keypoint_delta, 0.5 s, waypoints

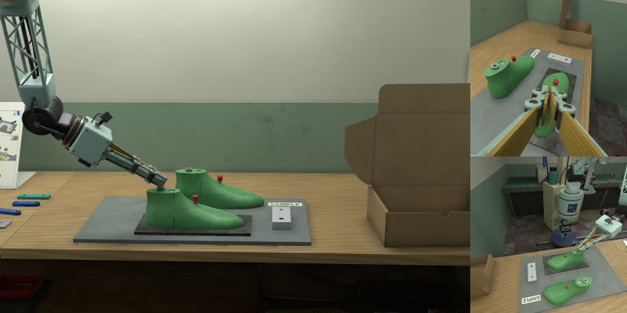R -212 512 1623, 81 57 17, 20 2 -98, 3. Base. Camera 662, 0 27 96, 100 1 0

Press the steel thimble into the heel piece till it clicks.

R500513500499501504501501495 B500501500
